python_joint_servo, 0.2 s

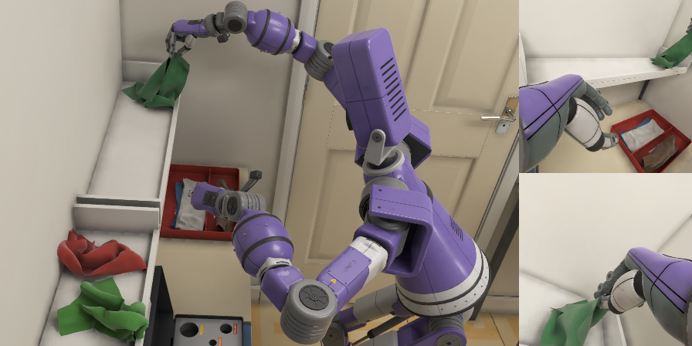R joints 148 44 -97 61 84 -52 19, 730 -320 500, 41 1 -91, 91 2 41, 0, tips 15 38 125, 25 47 125, 6 50 127, -10 43 56. L joints 120 69 -83 128 72 -39 80, 497 89 332, 3 -71 -70, -99 4 -9, 30, tips 15 -24 124, 24 -69 126, 6 -70 126, -10 -40 66. Torso joints 374. Base. Camera 242 1267 1305, 10 -80 -59, -98 -19 9
right.servo_j([2.589, 0.776, -1.685, 1.059, 1.458, -0.914, 0.328])
right.gripper.move(0.000)
right.move_thumb(0.015, 0.038, 0.125)
right.move_index(0.025, 0.047, 0.125)
right.move_middle(0.006, 0.050, 0.127)
right.move_ring(-0.010, 0.043, 0.056)
left.servo_j([2.095, 1.203, -1.445, 2.229, 1.265, -0.678, 1.398])
left.gripper.move(0.030)
left.move_thumb(0.015, -0.024, 0.124)
left.move_index(0.024, -0.069, 0.126)
left.move_middle(0.006, -0.070, 0.126)
left.move_ring(-0.010, -0.040, 0.066)
torso.move(0.374)
base.move(0.000, 0.000, 0.000)

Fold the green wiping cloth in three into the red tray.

right.servo_j([2.638, 0.755, -1.659, 1.037, 1.459, -0.978, 0.325])
right.move_thumb(0.017, 0.062, 0.115)
right.move_index(0.021, 0.039, 0.122)
right.move_middle(0.005, 0.037, 0.119)
right.move_ring(-0.010, 0.042, 0.056)
left.move_index(0.024, -0.070, 0.126)
